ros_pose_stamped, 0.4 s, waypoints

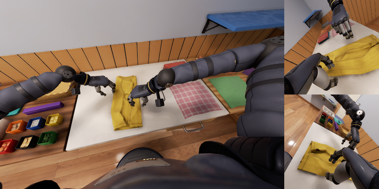R 387 -46 888, 0 5 -100, 33 94 5, 35, tips 14 22 124, 23 72 125, 6 72 125, -10 40 66, -21 39 60. L 509 114 878, 0 -14 -99, -25 96 -13, 36, tips 15 -21 124, 23 -72 125, 6 -73 125, -10 -40 66, -22 -39 59. Base. Head -11 53. Camera 122 -15 1332, 59 -12 -80, -20 -98 0
right_pose: {position: {x: 0.3867, y: -0.0460, z: 0.8885}, orientation: {x: -0.167, y: -0.986, z: -0.027, w: 0.007}}
right_gripper: {position: 0.0354}
right_thumb: {thumb_x: 0.0145, thumb_y: 0.0218, thumb_z: 0.1244}
right_index: {index_x: 0.0234, index_y: 0.0720, index_z: 0.1254}
right_middle: {middle_x: 0.0065, middle_y: 0.0723, middle_z: 0.1255}
right_ring: {ring_x: -0.0100, ring_y: 0.0400, ring_z: 0.0661}
right_little: {little_x: -0.0212, little_y: 0.0391, little_z: 0.0597}
left_pose: {position: {x: 0.5094, y: 0.1144, z: 0.8776}, orientation: {x: 0.128, y: -0.989, z: 0.067, w: 0.008}}
left_gripper: {position: 0.0364}
left_thumb: {thumb_x: 0.0148, thumb_y: -0.0209, thumb_z: 0.1240}
left_index: {index_x: 0.0235, index_y: -0.0720, index_z: 0.1252}
left_middle: {middle_x: 0.0063, middle_y: -0.0728, middle_z: 0.1248}
left_ring: {ring_x: -0.0097, ring_y: -0.0405, ring_z: 0.0658}
left_little: {little_x: -0.0216, little_y: -0.0392, little_z: 0.0594}
base: {forward: 0.0000, left: 0.0000, turn_left: 0.000}
head: {pan: -0.199, tilt: 0.931}

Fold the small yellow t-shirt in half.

right_pose: {position: {x: 0.3992, y: -0.0571, z: 0.8925}, orientation: {x: -0.173, y: -0.985, z: -0.022, w: 0.007}}
right_gripper: {position: 0.0355}
right_thumb: {thumb_x: 0.0146, thumb_y: 0.0216, thumb_z: 0.1244}
right_index: {index_x: 0.0234, index_y: 0.0721, index_z: 0.1254}
right_middle: {middle_x: 0.0065, middle_y: 0.0719, middle_z: 0.1255}
right_ring: {ring_x: -0.0101, ring_y: 0.0401, ring_z: 0.0663}
right_little: {little_x: -0.0209, little_y: 0.0390, little_z: 0.0598}
left_pose: {position: {x: 0.5356, y: 0.1219, z: 0.8796}, orientation: {x: 0.143, y: -0.989, z: 0.047, w: 0.007}}
left_thumb: {thumb_x: 0.0147, thumb_y: -0.0207, thumb_z: 0.1241}
left_middle: {middle_x: 0.0062, middle_y: -0.0728, middle_z: 0.1248}
left_ring: {ring_x: -0.0098, ring_y: -0.0406, ring_z: 0.0654}
left_little: {little_x: -0.0214, little_y: -0.0393, little_z: 0.0591}
base: {forward: 0.0018, left: 0.0000, turn_left: 0.000}
